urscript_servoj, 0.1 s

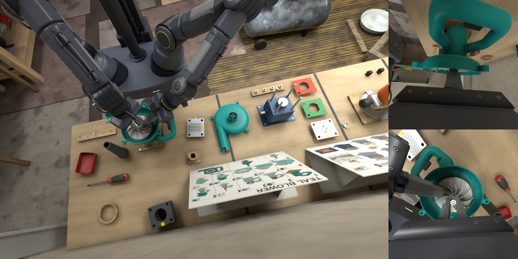R joints -57 37 -32 106 2 52 159, 371 -6 184, 1 0 -100, 76 -66 0, 13. L joints 43 39 53 128 11 17 -91, 363 38 174, 14 -81 -57, 98 18 0, 0. Torso joints 526. Base. Camera 714 242 888, -36 -3 -93, 19 98 -10
servoj([-1.0022, 0.6410, -0.5573, 1.8498, 0.0396, 0.9056, 2.7700]) # right
rq_move(226) # right
servoj([0.7592, 0.6886, 0.9266, 2.2353, 0.1879, 0.2933, -1.5958]) # left
rq_move(255) # left
set_torso([0.526])
set_base([0.000, 0.000, 0.0000])

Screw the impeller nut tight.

servoj([-1.0087, 0.6439, -0.5652, 1.8478, 0.0450, 0.9068, 2.7645]) # right
rq_move(230) # right
servoj([0.7583, 0.6899, 0.9252, 2.2352, 0.1873, 0.2924, -1.5963]) # left
set_base([0.000, 0.000, 0.0004])
